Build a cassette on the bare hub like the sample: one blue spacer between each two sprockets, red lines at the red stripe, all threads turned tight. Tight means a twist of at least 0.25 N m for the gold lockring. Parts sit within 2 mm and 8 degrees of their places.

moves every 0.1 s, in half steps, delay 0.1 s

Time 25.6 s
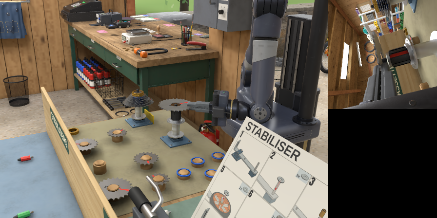C521 R520607533402500521500600500002e579524533

R500508500
R500510502500502500500
R500510502
R500510502
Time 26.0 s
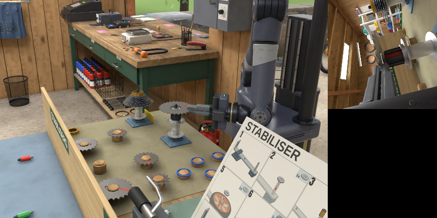C521 R520610533402499522499600500002e579526531

R499510504
R499510504
R500512502
R500510502
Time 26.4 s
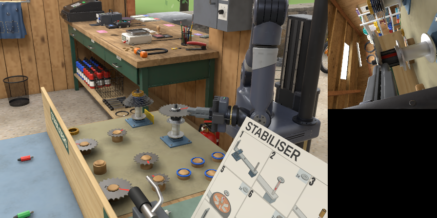C521 R520613533402499522499600500002e579529528

R500510502
R500510502
R500510502
R499510504
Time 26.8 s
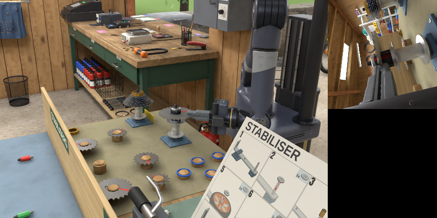C521 R520615533402499522499600500002e578531526

R499510504
R500510502
R500510502
R500510502
